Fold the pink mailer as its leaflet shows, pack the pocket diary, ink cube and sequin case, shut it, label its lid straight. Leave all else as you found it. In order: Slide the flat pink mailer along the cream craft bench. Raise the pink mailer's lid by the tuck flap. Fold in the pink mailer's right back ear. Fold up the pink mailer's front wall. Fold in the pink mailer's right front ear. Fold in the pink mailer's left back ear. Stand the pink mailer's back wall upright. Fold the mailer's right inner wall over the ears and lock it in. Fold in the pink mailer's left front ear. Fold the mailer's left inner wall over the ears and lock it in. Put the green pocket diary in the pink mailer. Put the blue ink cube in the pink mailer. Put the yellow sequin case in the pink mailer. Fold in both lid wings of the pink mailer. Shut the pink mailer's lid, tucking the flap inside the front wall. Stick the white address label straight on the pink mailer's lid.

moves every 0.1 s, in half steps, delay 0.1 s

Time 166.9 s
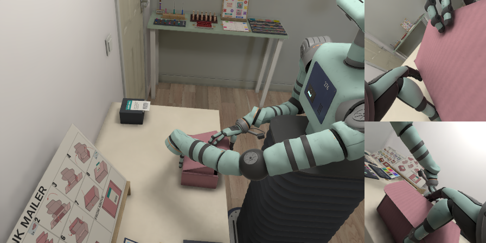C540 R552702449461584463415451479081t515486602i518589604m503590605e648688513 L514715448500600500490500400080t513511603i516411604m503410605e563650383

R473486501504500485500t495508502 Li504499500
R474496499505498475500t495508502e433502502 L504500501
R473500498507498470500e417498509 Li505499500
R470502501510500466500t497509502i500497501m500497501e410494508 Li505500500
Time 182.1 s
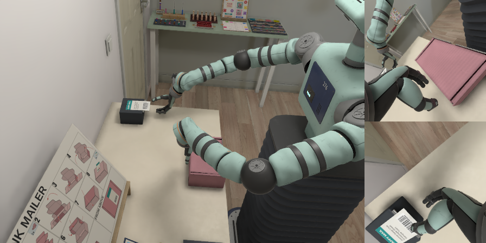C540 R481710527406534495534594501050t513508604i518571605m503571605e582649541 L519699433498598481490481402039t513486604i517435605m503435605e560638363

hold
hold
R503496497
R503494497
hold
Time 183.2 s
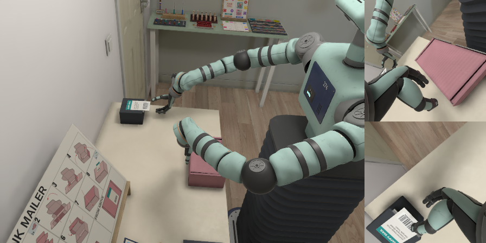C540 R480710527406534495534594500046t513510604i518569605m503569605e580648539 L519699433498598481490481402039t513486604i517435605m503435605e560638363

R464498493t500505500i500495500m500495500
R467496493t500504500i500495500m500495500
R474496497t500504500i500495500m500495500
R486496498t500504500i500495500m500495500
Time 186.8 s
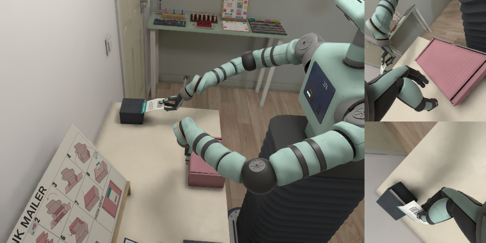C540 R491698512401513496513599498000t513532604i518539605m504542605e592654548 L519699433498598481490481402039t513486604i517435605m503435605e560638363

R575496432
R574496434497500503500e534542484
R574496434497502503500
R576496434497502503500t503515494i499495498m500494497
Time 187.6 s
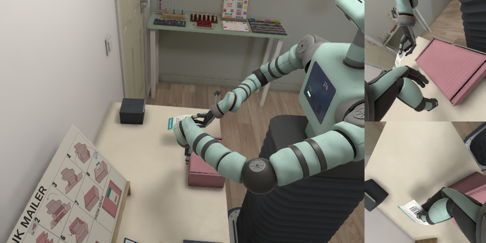C540 R524697484400509498509599495000t513532604i518540605m504541605e608671541 L519699433498598481490481402039t513486604i517435605m503435605e560638363

R574498434
R574496434497502503500
R571498437
R563502440498500499500
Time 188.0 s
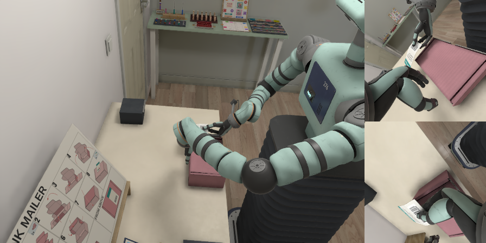C540 R540697469400508499508599492000t513533604i518540605m504541605e616680531 L519699432498598481490481402039t513486604i517435605m503435605e560638363

R546508445497500495500
R530514452498500490500
R519518459499498486500
R511518468500498482500
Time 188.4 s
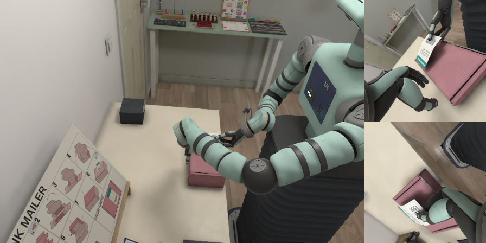C540 R551700456401513500513599491000t513533604i518540605m504541605e621686518 L519699432498598481490481402039t513486604i517435605m503435605e560638363

R505514478499498476500
R499512492498496465500
R498508499498496462500e485500474
R499506502499496467500e472496487
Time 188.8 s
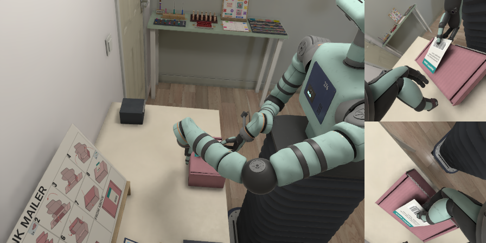C540 R551704452405530498530595490000t513533604i518540605m504541605e621687512 L519699432498598481490481402039t513486604i517435605m503435605e560638363

R499504502498498477500e473494495
hold
R502496501501500498500
hold
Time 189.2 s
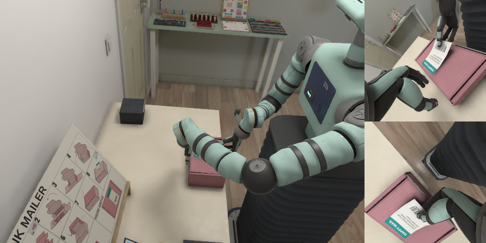C540 R551706452411546496546588490000t513533604i518540605m504541605e617686510 L519700432498598481490481402039t513486604i517435605m503435605e560638363

R503498500500500500500
R500498500 L508498509
R499498502503500500500e487496503 L521500525
R500498503506502499500e482494503 L530502538500498500500
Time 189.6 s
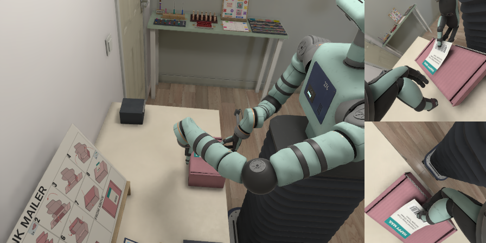C540 R551706452412546496547588490000t513533604i518540605m504541605e616686510 L519700433498598481490481402039t513486604i517435605m503435605e560638363

R500498503507502501500t503516494e482494503 L534504547
L534504547
R502498501 L532504540
R502500501 L524506531500498500500
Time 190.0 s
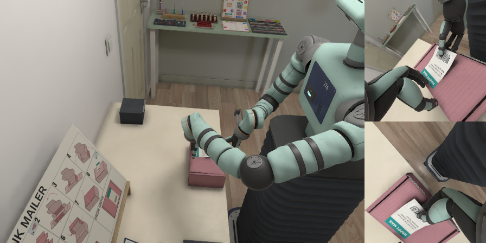C540 R551706452411546498546588494000t514533604i518540605m504541605e613685510 L526701442498598481491481402039t513486604i517435605m503435605e559639367

L513510516
L506512505
L502512501
L502512501
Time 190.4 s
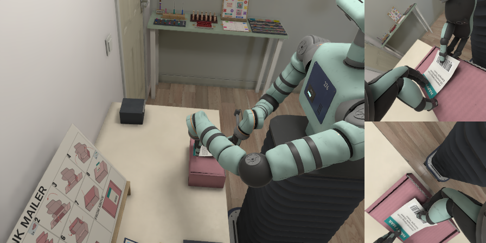C540 R551706452412547498547588493000t514533604i518541605m504540605e613685511 L529703447498598481491481402039t513486604i517435605m503435605e560641370

L503512500
L503508500
hold
L501504498
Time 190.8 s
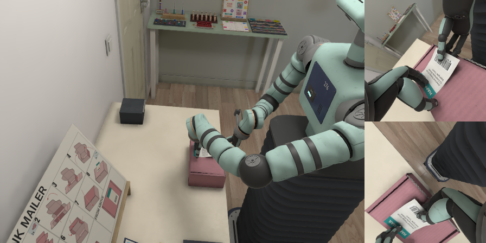C540 R551706452412547498547588494000t514532604i518540605m504541605e613685510 L529706447498598481491481402038t513486604i517435605m503436605e560643371

Lm500498500
hold
R500496500t502508497i500497499m500498498 Li501498501m500498501
R499494502t500501500i500501500m500499500 Lm500498501
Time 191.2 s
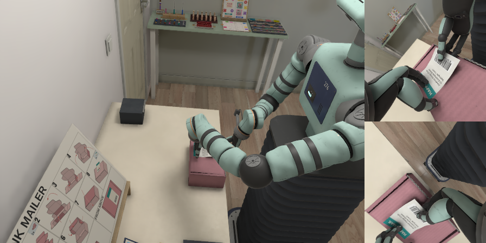C540 R551706452412547498547588494000t514532604i518540605m504541605e613685510 L529706447498598482491482402038t513486604i517436605m503435605e560643371

R497492500t500499500m500501500
R497490500t500498500i500501500m500502500
R497488500t500498500i500503501m500503500e491498498 Lm500498501
R500490500t500498499i500505501m500503500e486496504 Li500497500
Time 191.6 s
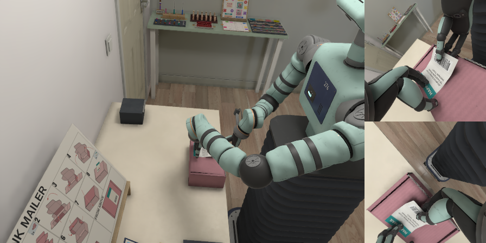C540 R550705453411546498546588494000t513530605i518540605m504542605e613685510 L529706447498598482492482402038t513486604i518436606m504435605e560643371

Rt500493499i500515501m500510500e488494505
Rt500494500i500517499 Lm500497501
Rt500497500i500518498m499507500 Li500496500
Rt500501500i500509497m499503500
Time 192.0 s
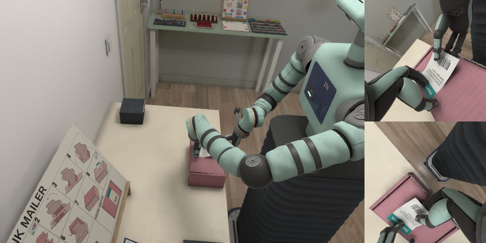C540 R550704453411546499546588494013t513525604i518550606m504550605e611684511 L529706447498598482491482402038t513486604i518436605m504435605e560643371

Ri500499500m499502500
R506496499t500494500i500501501m499510500
R511492499t500488501i500507502m499515500 L501502498
R517490498t499483500i500514501m500522499 L500502497
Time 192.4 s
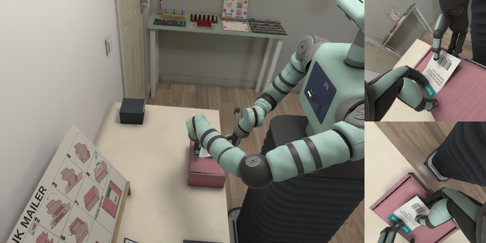C540 R550704453411546499546588494018t513525604i518558605m503554605e611684511 L529706447498598482491482402038t513486604i518435605m504435605e560643371

R523490498t500482500i500516500m500527497 L498504499m499496501
R530490502m500528496
R532492506t500492500m500527497 L500504497
R531490518503500500500m502522497 L501506498
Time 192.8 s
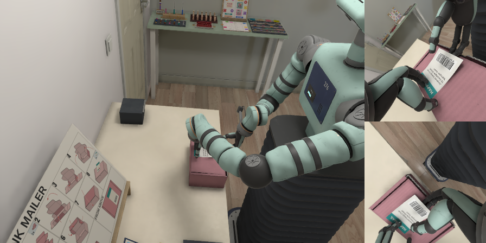C540 R554701452411546498546588493054t513506605i518574605m502571604e614685510 L529706447498598482491482402040t513486604i518434605m504435605e560643371

R529484537i500503500 L508506499
R525480555m501494502 L516506500
R519482568500498500500m500486504 L523506498i501499500
R501482577500494500500m500486504 L528506497
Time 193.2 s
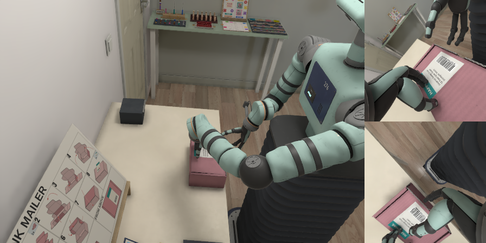C540 R560698461412547498547588494068t513502605i518577605m504588602e622686518 L531706447498598482492482402040t513486604i517434605m503434605e561643369

R479482581502486501500 L529506496i501499501
R460482582502478501500e483456595 L528506497
R449482580500474500500e483448592 L528506497
R451482571500476500500m500499500e486448579 L528508497m501498501
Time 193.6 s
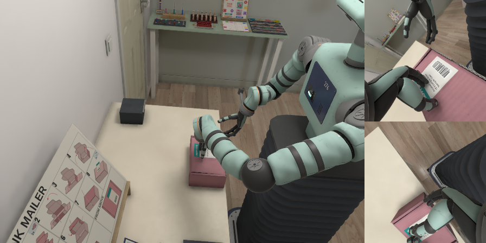C540 R556695477412547489547588499062t513502605i518577605m504577605e621680534 L535706447498598482492482402039t513486604i517435605m503434605e561643367

R461482559502480501500e492456559 L527508496
R475486539502488501500 L524508494m501499501
R490492515
R499498502500500500500
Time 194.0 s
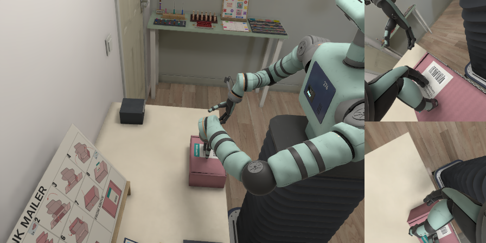C540 R547692489415547476547588506062t513502605i518577605m504577605e619671547 L540706447498598482492482402039t513486604i518436606m503434605e562643365

Li501497500m501498501
Li501497500
Li501497500
Li501497500
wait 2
L518506497
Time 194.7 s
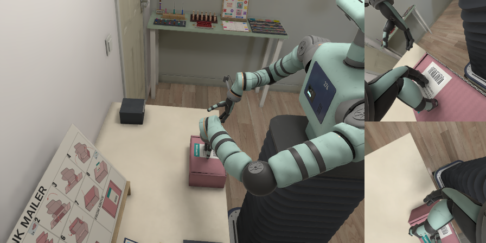C540 R547692490415547476547588506062t513502605i518577605m504577605e619670548 L540706447498598482492482402039t513486604i518435605m504434605e562644365

L531508497i500497500
L538508495
L539508494
L535508495
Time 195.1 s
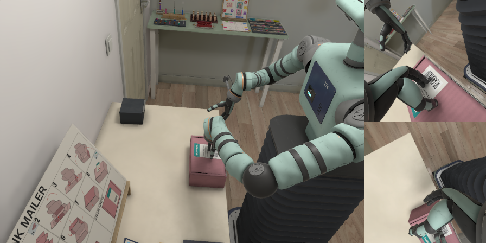C540 R547692490415547476547588506062t513502605i518577605m504577605e619670548 L545706447498598482492482402039t513486604i518434605m504435605e562644364

L532508496
R501498498 L524506496
L515504497
L508490496i500498501m501496501
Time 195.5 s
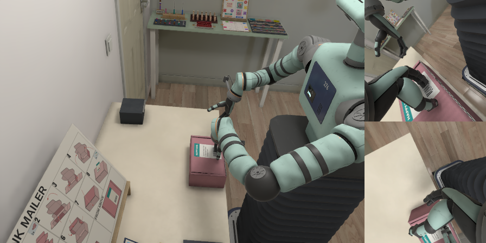C540 R547692490415547476547588506062t513502605i518577605m504577605e619670547 L551707446498598482492482402039t513486604i518434605m504435605e563645362

R503498500 L505476494
L497466485500498500500i500501500m500499500
L492468470503496500500i500503499m499502499
L484476445508492499500
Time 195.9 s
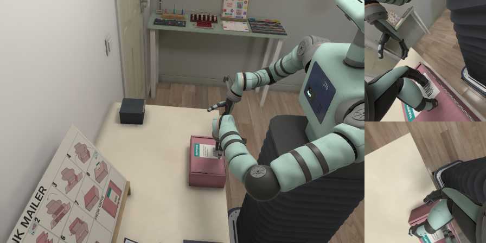C540 R547693490415547476547588506062t513502605i518577605m504577605e619670548 L551703445498598481492481402042t513486604i518432606m504432606e563642360

L479484422511486499500i500501500
L475486409513484500500
L472488406513486500500
L472488409513486500500
